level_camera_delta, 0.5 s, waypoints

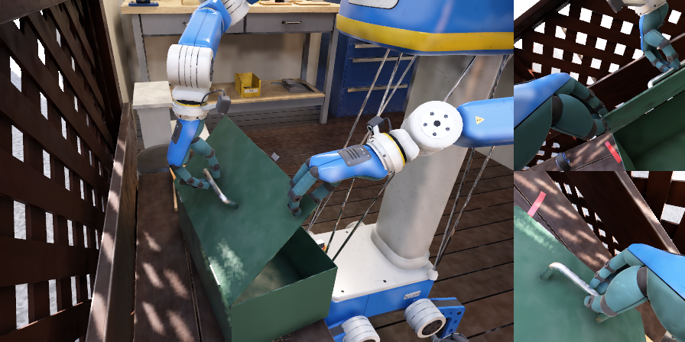R -92 359 573, 48 85 22, -77 53 -36, 15, tips 15 32 125, 21 61 126, 4 63 126. L 80 323 438, -44 89 8, 84 38 39, 2, tips 15 -41 124, 21 -57 124, 4 -58 126. Camera 628, 1 51 86, 100 -2 0

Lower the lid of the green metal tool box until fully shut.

R507511503500500500485t500505500i500493500m500488500 L500499500500500500498t501494498i500501500m500505499
